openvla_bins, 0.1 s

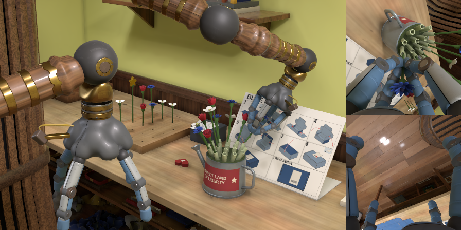R -148 169 969, -2 94 34, 49 -28 82, 195, tips 0 -110 179, 109 0 179, 0 109 179, -109 0 179. L 283 47 1645, -53 81 25, -43 0 -90, 0, tips 0 9 179, 10 0 179, 0 -11 179, -10 0 180. Camera 816, 2 -94 -34

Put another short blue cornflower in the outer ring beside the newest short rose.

128 128 128 128 128 128 255 128 128 128 128 128 128 128 128 128 128 128 128 127 130 128 128 130 128 0 128 128 128 128 128 128 128 128 128 128 128 128
